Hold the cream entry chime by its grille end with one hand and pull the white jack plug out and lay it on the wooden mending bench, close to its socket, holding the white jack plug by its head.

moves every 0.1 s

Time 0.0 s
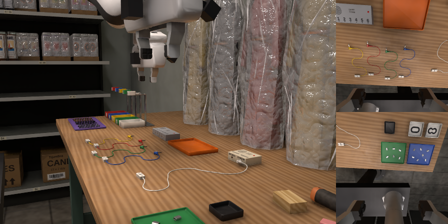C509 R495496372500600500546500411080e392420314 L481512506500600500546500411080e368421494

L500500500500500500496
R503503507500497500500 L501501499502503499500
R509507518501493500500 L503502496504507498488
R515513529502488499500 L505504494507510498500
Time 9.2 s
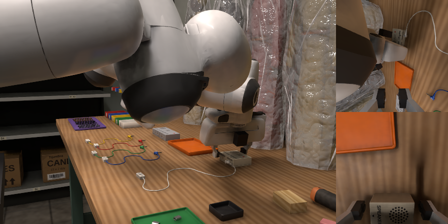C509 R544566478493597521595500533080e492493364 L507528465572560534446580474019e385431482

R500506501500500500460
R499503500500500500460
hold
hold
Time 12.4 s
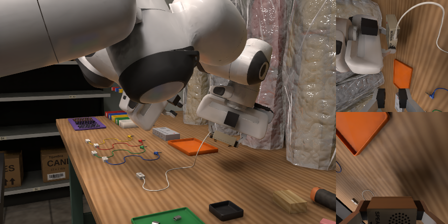C509 R536553467465594498590533472060e488486371 L507530466572560534446580474019e385431482

R485491489489516511500 L518508485
R486492491491513509500 L517509483
R490494491493509507500 L516509484
R494497495 L513507487
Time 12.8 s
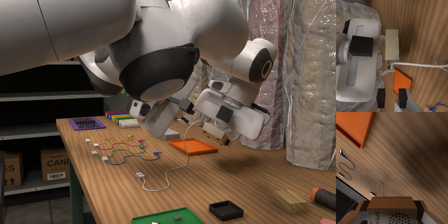C509 R531550464454588494579538453060e488486371 L514534459572560534445580474019e392437480

R498499498499501501500 L510504491
L505502495
hold
hold
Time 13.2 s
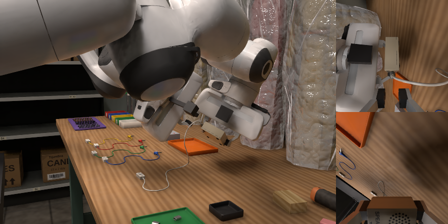C509 R531550463453588494579539452060e488485370 L516535458572560534446580474019e394440479

hold
L507506502
L514511504
L513513505
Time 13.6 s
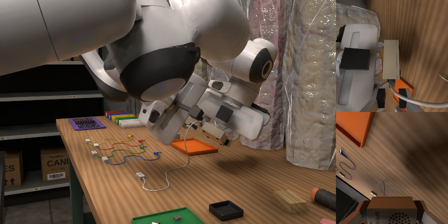C509 R531550464453588494579538452060e488485370 L520538459572560534445580474019e397443479

R500499500 L509507503500500500481
L505503501
hold
hold
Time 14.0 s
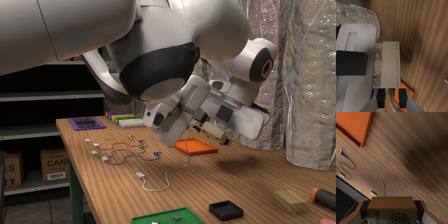C509 R531550464453588494579538452060e488485370 L521540459572560534445580474010e399445479

hold
hold
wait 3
L498499501
L495498503
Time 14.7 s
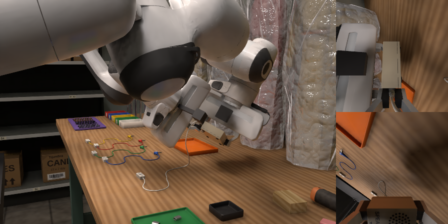C509 R531550464453588494579539452060e488485370 L521540460572560534445580474007e399445479

L491496505
L488494507
L485493508
L487493508
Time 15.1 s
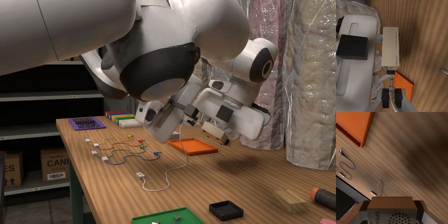C509 R531550463453588494579539452060e488485370 L516537463572560534446580474007e395441480

L493496505
L498499502
hold
hold
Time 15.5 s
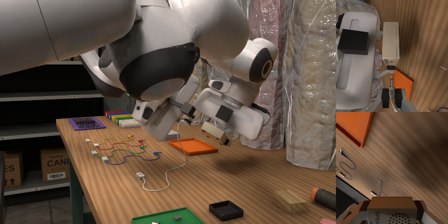C509 R531550464453588494579539452060e488485370 L515536464572560534445580474007e394439481

R512502498504496498500 L498503500497501503500
R524505495508491495500e502508498 L496508500493502506500
R530507492510487493500 L499512502490503508500
R530507490512485492500 L504516502488504510500
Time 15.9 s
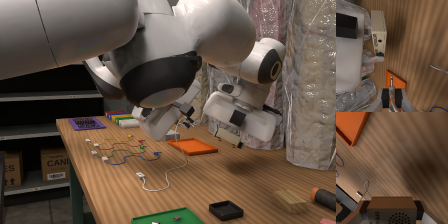C509 R541552461461592498588537471060e489488369 L514540464566571525437571468007e395440483

R530506488514484491500 L511519504487504511500
R529506487514484491500 L517522502486504511500
R525505489514484491500 L523524501486504510500
R522504491514483491500 L526525500486504509500
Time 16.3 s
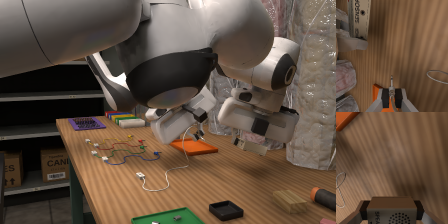C509 R553555456473596510596527503060e494486359 L522550464553585505424551460007e403449493

R520503492514484491500 L529525498486503509500
R517503494515484492500 L530525498486503509500
R514503495515484492500e508507475 L529524497486503510500
R511502497514484492500e506509477 L527522497487503509500
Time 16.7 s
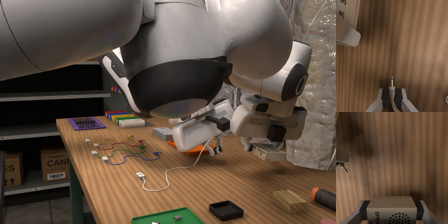C509 R560556454481595525594511532060e497488348 L534561463538591484415528456007e412470504

R508501498511487493500e504508483 L524519497489503508500
R506500500509490495500 L519517498491502506528
R504500500505495497500 L511512499
L504507500
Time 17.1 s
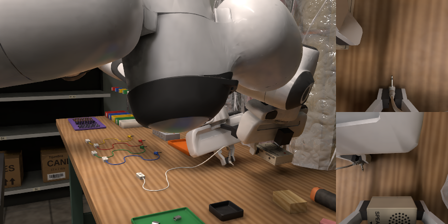C509 R562556454484593533590500544060e498490343 L541567462531591474412517456014e416488503

R499500500500500500500 L501502501500499499500
hold
L500502499
hold
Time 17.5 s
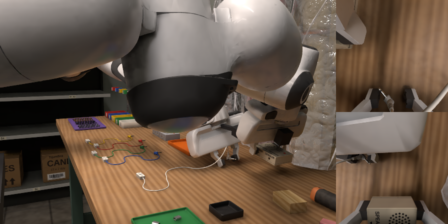C509 R562556454484593533590500544060e499490343 L541567462531591474412518456036e416488503

hold
hold
hold
hold
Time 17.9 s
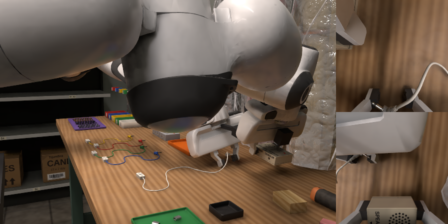C509 R562556454484593533590500544060e499490343 L541567462531591474412518456035e416488503

R499500504 L495492504
R497501508499500499500 L489481511
R492503516497500499500 L482471523
R490504522496500498500 L475471530
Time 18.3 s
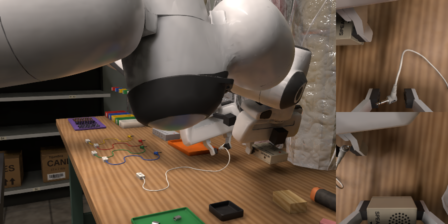C509 R560557459484594531590501544060e498490347 L535558469532591474412518455035e413478510

R486507531496500497500 L471474537
R485510536495500497500 L469478538
R484513537494499497500 L469482540
R485515533495500497500 L470486540e473477530
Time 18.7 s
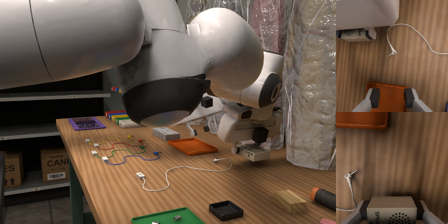C509 R553562474488596523589501545060e493493363 L522549486532591475413519455035e402462523

R490517524496500497500 L475489533
R494518515497500498520 L481493525
R497512507498500498500 L490496513
R499506502
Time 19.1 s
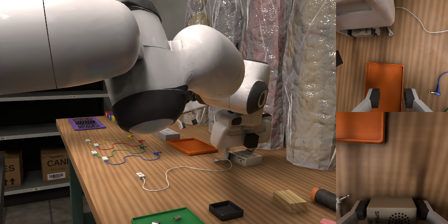C509 R551568479490598519589500545079e487498373 L515547495532591474412518455035e394456531

hold
hold
L500500500
R501500500
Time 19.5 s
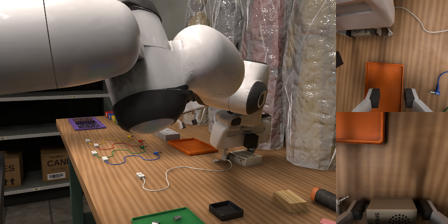C509 R551568479491598519589500545080e487498373 L515547494532591474412518456035e394456531

hold
hold
hold
R500500499
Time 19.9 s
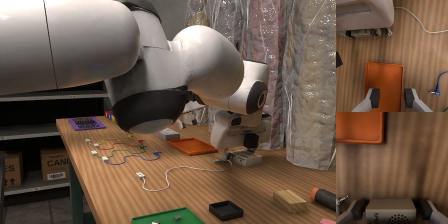C509 R551568480491598519589500545080e487498374 L515547494531591474412518456035e394456531

hold
R500500500
hold
hold
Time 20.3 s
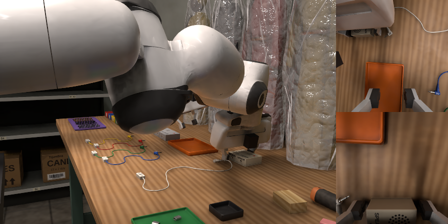C509 R551568480491598520589500545080e487498373 L515547494532591474412518456035e394456531

hold
hold
hold
hold
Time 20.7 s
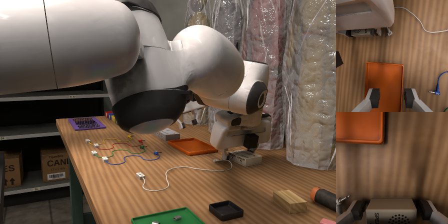C509 R551568480491598520589500545080e487498373 L515547494532591474412518456035e394456531

hold
hold
R499488500
R498474499
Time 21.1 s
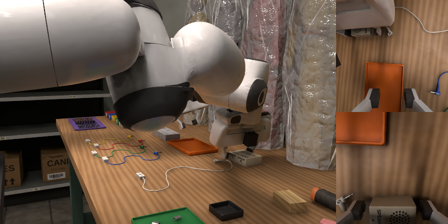C509 R551565480491598520589500545080e487497373 L515547494531591474412518456035e394456531

R495459497e508477484
R491455494e509474480
R489459493
R489469495
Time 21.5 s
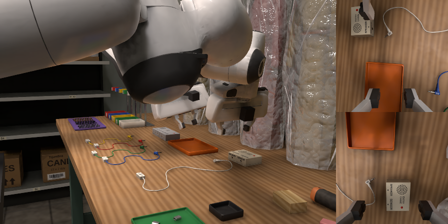C509 R546547477491598520589499545080e491485365 L515547495532591474412518456035e394456531

R493485496
R498496498 L500500500
hold
hold
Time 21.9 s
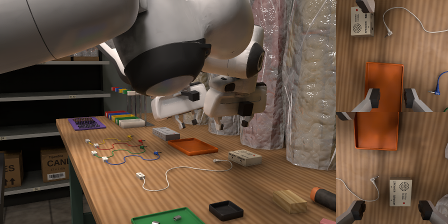C509 R545544477491598520589500545080e492482362 L515547494531591474412518456035e394456531

hold
hold
hold
hold
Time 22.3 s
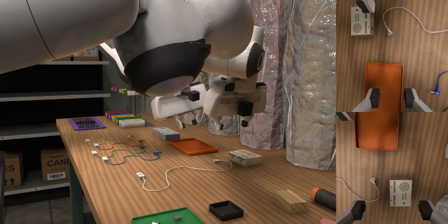C509 R545544477491598520589500545080e492483363 L515547495531591474412518456035e394456531

hold
hold
hold
hold
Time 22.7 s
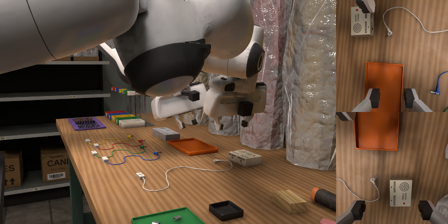C509 R545544477491598520589500545080e492483363 L515547495531591474412518456035e394456531

done
